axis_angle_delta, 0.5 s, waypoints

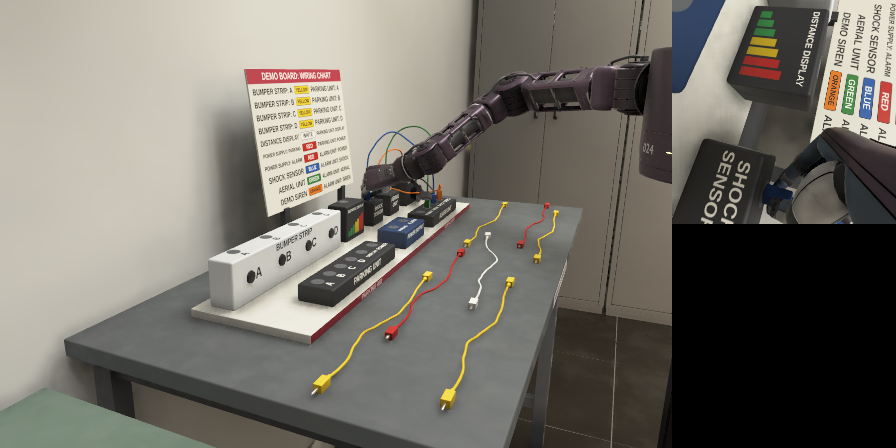R 565 -484 91, 24 -78 -58, 96 26 5, 0, tips 11 30 103, 13 49 106, 5 37 53, -9 36 47, -19 35 43. Base. Camera 737 931 396, -6 -96 -26, -100 6 -1

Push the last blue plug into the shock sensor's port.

position: 0.2 -0.1 0.1; rotation: 0.99 0.16 0.00 0.1; gripper: 0.8; thumb: 0.0 -0.6 0.1; index: -0.1 0.6 0.0; middle: 0.0 0.0 0.0; ring: 0.0 0.0 0.0; little: 0.1 -0.1 0.1
base: 0.0 0.0 0.0
